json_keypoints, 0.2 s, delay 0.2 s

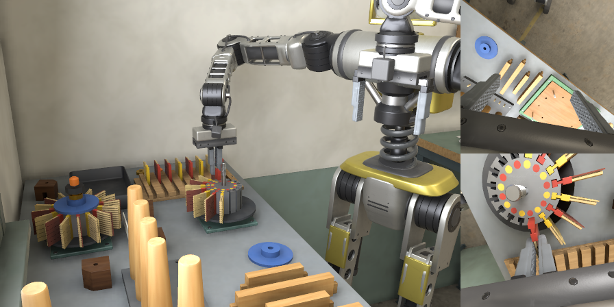R 324 -352 115, -1 0 -100, 91 -41 -1, 6. L 369 164 362, 0 0 -100, 0 100 0, 110. Base. Camera 1144 577 585, -65 -69 -32, -73 69 0
{"right": {"points": [325.5, -352.1, 234.6, 312.4, -346.4, 114.7, 336.1, -357.1, 114.5]}, "left": {"points": [369.0, 164.2, 481.9, 369.0, 229.1, 361.9, 369.1, 99.1, 361.9]}, "base": [0.0, 0.0, 0.000]}

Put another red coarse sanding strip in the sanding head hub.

{"right": {"points": [325.5, -352.8, 207.2, 315.1, -348.9, 87.3, 333.4, -357.1, 87.1]}, "left": {"points": [369.1, 164.0, 481.7, 369.0, 228.9, 361.7, 369.2, 98.9, 361.7]}}
